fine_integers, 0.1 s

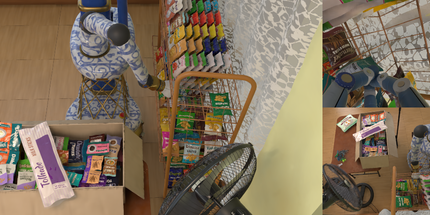R 300 467 42, -7 84 -54, 78 38 49, 6, tips 0 -4 148, -11 2 141, -17 -3 150. Camera 1601 196 1638, -61 7 -79, 6 100 4
29976,46652,4239,-10030,-21858,-11451,563,0,-407,14752,-1052,156,14074,-1740,-345,15024

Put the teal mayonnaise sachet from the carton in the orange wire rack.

30516,46503,3539,-10888,-22191,-10868,0,0,463,14273,-739,-409,14104,654,-384,14055
